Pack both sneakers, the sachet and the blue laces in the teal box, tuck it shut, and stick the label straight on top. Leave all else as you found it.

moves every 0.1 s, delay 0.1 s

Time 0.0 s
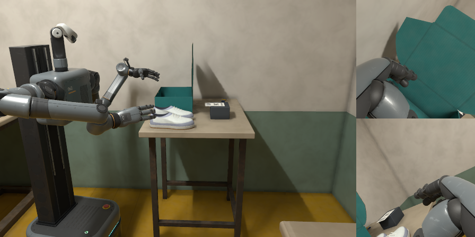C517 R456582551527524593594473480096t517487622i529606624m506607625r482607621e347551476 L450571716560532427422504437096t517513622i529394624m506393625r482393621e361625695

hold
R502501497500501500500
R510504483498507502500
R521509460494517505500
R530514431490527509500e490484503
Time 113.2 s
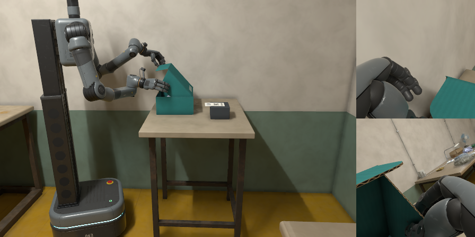C517 R481579669591535520530476408000t517537624i524554624m506552623r487557620e391571604 L466554746548587490442523422038t517480623i526426625m506426624r485426621e354567750

L511483484506513510500t500504500i500496500m500496500r500496500
L511487485505515510500t500504500i500496500m500496500r500496500e529486511
L511490486504516510500t500503500
L511492486503516509500t500504500i500496500m500496500r500496500
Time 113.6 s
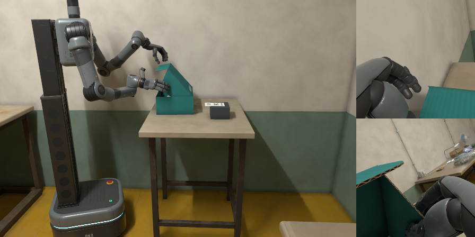C517 R481579669591535520530476408000t517537624i524554624m506552623r487557620e391571604 L470546738531595492423520439049t517486623i527421625m506421624r485421621e371560755

L511493486502516509500
L510495487502516509500t500504500i500497500m500496500r500496500
L510496487502517509500i500498500m500498500
L510497487503517508500t500503500i500497500m500497500r500497500
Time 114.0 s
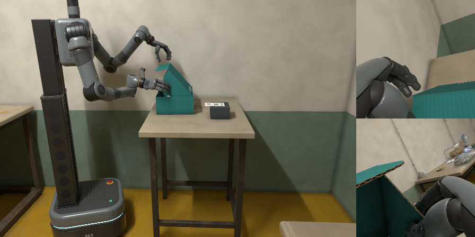C517 R481579669591535520530476408000t517537624i524554624m506552623r487557620e391571604 L473544733517598490410512457055t517489623i527418625m506417624r484417621e378556756

L511497487503517508500
L511497486503516508500t500502500i500498500m500498500r500498500
L512497485503516508500
L512498484504516508500t500502500i500498500m500498500
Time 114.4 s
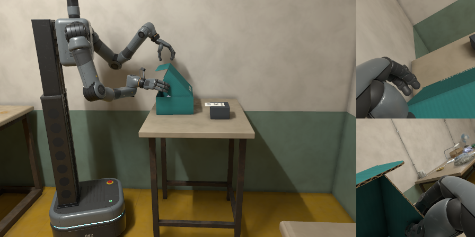C517 R481579669591535520530476408000t517537624i524554624m506552623r487557620e391571604 L477543727502600493402501482061t516492623i527415625m506414624r484414621e387550756

L512499484505515507500m500499500r500499500
L511499486504513506500m500499500
L508499489503509505500
L504499494501505503500
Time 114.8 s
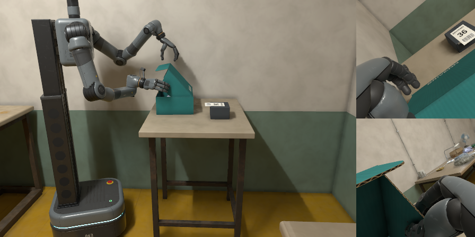C517 R481579669591535520530476408000t517537624i524554624m506552623r487557620e391571604 L482543721490600500401490503064t516493623i527413625m506413624r484413621e396543755

hold
L500500500
L500500500500500499500
hold
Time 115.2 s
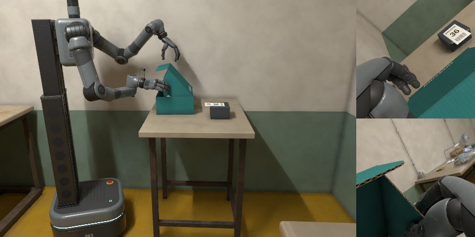C517 R481579669591535520530476408000t517537624i524554624m506552623r487557620e391571604 L483542719488599502401488508064t516493623i527413625m506413624r484413621e398542754

hold
L500510499500499502500t500499500i500501500
L499520498500497504500r500501500
L498524497500496503500t501495500i500503500m500501500
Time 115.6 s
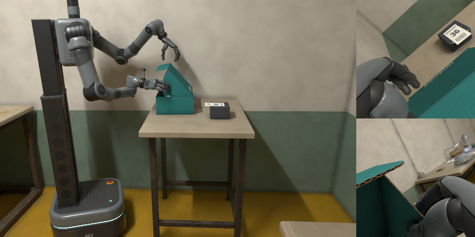C517 R481579669591535520530476408000t517537624i524554624m506552623r487557620e391571604 L483545719486599502401486507064t516493623i527413625m506413624r484413621e398543753

L498522497500497500500t500498500m500502500r500502500
L498516498499498494500t500496500
L498510499499499488500t500492500i500505500m500503500r500503500
L498507500500500484500t501487500i499507500m500504500
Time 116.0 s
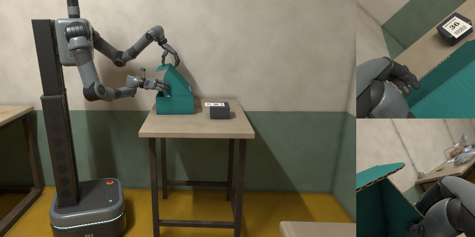C517 R481579669591536520530476408000t517537624i524554624m506552623r487557620e391571604 L482553718488599501401488503059t516490623i527416625m506415624r484415621e394547753

Rt499506498i499493498 L499508501500500482500t501487499i499507500m500505500r500503500
Rt500502499i500498499 L501509501500500482500t501502500i500499500m500502500
Rt500499500i500501500m500501500r500501500 L503510500500500483500i500497500m500501500r500502500
Rt500499500m500502500r500502500 L504509500500500487500t500507500i500497500
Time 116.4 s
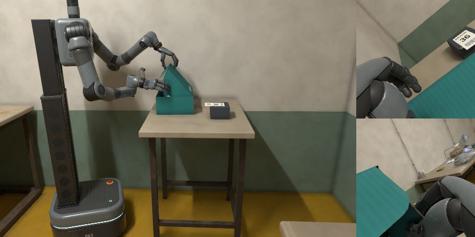C517 R480579669591535520530476408000t517536624i524554625m506552623r487557620e391571604 L482556718513599500401513503045t517482623i526422625m506419624r484418621e382554756

Rt500498500i500502500m500503500r500503500 L503507500500500491500t500504500
Rt500498500i500502500m500503500r500503500 L502504500500500495500
R499500500t500495500i501506500m500507501r499506500
R493499498t500494500i501509500m500509501r499507501 Lt500499500
